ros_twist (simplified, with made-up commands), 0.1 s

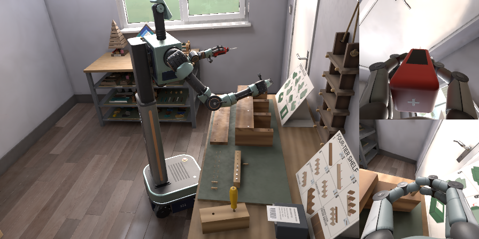R 692 -186 954, 61 73 -32, 78 -47 41, 0, tips 0 -8 129, 12 2 128, -12 8 130. L 590 270 1086, 100 -2 1, 2 65 -76, 35, tips 0 25 144, 12 -27 146, -12 -27 146. Base. Camera -359 -1727 1784, 23 83 -51, 94 -32 -10

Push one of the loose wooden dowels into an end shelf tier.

right_twist: {linear: {x: 0.012, y: 0.021, z: -0.017}, angular: {x: 0.06, y: -0.04, z: 0.00}}
right_gripper: {position: 0.000}
right_thumb: {thumb_x: 0.000, thumb_y: 0.000, thumb_z: 0.000}
right_index: {index_x: 0.000, index_y: 0.000, index_z: 0.000}
right_middle: {middle_x: 0.000, middle_y: 0.000, middle_z: 0.000}
left_twist: {linear: {x: 0.000, y: 0.000, z: 0.000}, angular: {x: 0.00, y: 0.00, z: 0.00}}
left_gripper: {position: 0.020}
left_thumb: {thumb_x: 0.000, thumb_y: 0.000, thumb_z: 0.000}
left_index: {index_x: 0.000, index_y: 0.000, index_z: 0.000}
left_middle: {middle_x: 0.000, middle_y: 0.000, middle_z: 0.000}
cmd_vel: {linear: {x: 0.000, y: 0.000}, angular: {z: 0.00}}
